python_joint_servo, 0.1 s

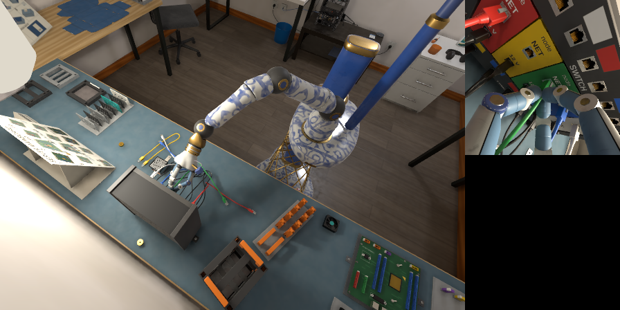R joints 59 55 24 68 52 24 -28, 683 -437 176, 84 -7 -53, 19 -89 41, 3, tips 0 -10 147, 6 4 145, -9 6 147. Torso joints 514. Base. Camera 895 -137 953, -49 -18 -85, -44 89 7
arm.servo_j([1.026, 0.967, 0.427, 1.184, 0.902, 0.427, -0.494])
arm.gripper.move(0.003)
arm.move_thumb(0.000, -0.010, 0.147)
arm.move_index(0.006, 0.004, 0.145)
arm.move_middle(-0.009, 0.006, 0.147)
torso.move(0.514)
base.move(0.000, 0.000, 0.000)

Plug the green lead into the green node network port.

arm.servo_j([1.033, 0.961, 0.428, 1.194, 0.903, 0.429, -0.498])
arm.gripper.move(0.000)
arm.move_thumb(0.000, -0.002, 0.142)
arm.move_index(-0.001, -0.001, 0.140)
arm.move_middle(0.003, -0.001, 0.140)
base.move(0.000, 0.000, -0.001)
